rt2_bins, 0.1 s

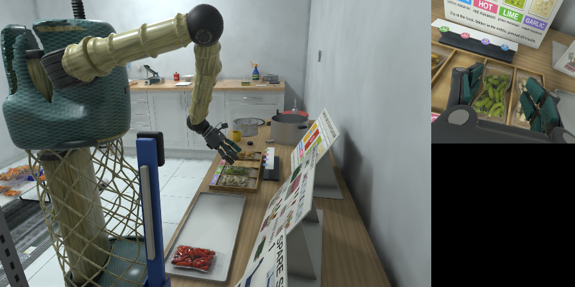R 666 -68 104, 73 -14 -67, -20 -98 -1, 80. Camera 610 -1231 599, -2 94 -35, 100 1 -4

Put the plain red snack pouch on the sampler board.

0 122 106 128 127 128 127 74
